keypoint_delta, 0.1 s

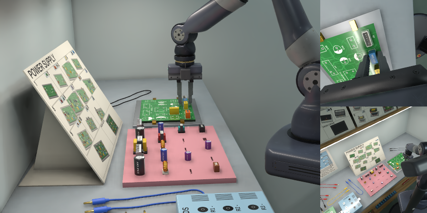R 72 419 1467, -1 100 0, 100 1 1, 23. Camera 453, -1 29 96, 100 3 0

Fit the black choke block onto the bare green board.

R500495499493500500505500500
